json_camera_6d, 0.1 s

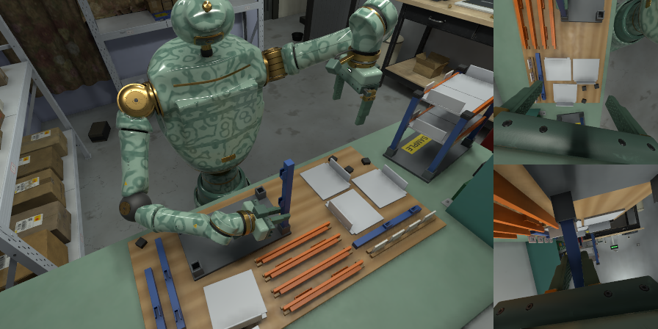R 112 149 808, 86 -9 50, -44 -62 65, 19. L 267 -152 700, 3 69 72, -25 -69 68, 110. Base. Camera 813, -5 -70 -71
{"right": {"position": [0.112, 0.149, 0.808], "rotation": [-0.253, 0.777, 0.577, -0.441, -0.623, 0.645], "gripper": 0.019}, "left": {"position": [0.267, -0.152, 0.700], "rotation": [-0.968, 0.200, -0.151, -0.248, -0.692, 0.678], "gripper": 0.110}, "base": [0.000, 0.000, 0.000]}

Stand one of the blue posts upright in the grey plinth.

{"right": {"position": [0.112, 0.163, 0.823], "rotation": [-0.263, 0.774, 0.577, -0.442, -0.628, 0.641], "gripper": 0.000}, "left": {"position": [0.267, -0.152, 0.700], "rotation": [-0.968, 0.200, -0.150, -0.248, -0.692, 0.678], "gripper": 0.110}, "base": [0.000, 0.000, 0.000]}
